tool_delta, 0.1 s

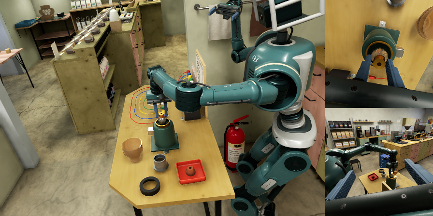R 267 277 1321, -53 7 -85, -84 -21 50, 110. L -80 622 998, 0 100 0, -100 0 1, 32. Base. Camera 798, -6 51 86, 99 12 0

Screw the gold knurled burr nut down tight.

R500500500 L500500500500500501468 B500500500
